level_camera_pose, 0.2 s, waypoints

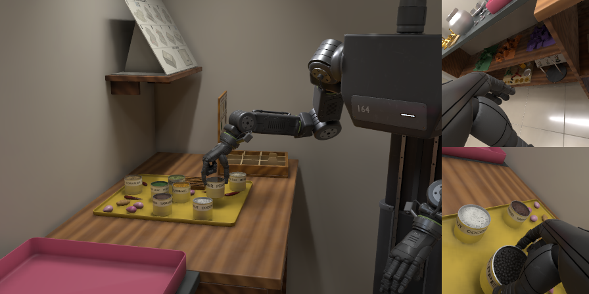R -16 441 1353, 4 98 -17, -97 0 -25, 34, tips 13 7 105, 13 70 105, 5 37 55, -8 34 49, -18 34 45. L 383 518 897, 0 100 0, 86 0 51, 81, tips 13 10 103, 18 -89 104, 3 -90 105, -11 -90 102, -24 -88 86. Base. Camera 521, 0 24 97, 100 0 0
R496610588504598483403500475034t500500500i500500500m500500500r500500500l500500500 L596629474500600500586500551081t500500500i500500500m500500500r500500500l500500500 B500500500

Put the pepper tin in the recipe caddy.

R499602599502598483401500485019t501514499i501485498m500500499r499501499l500501499
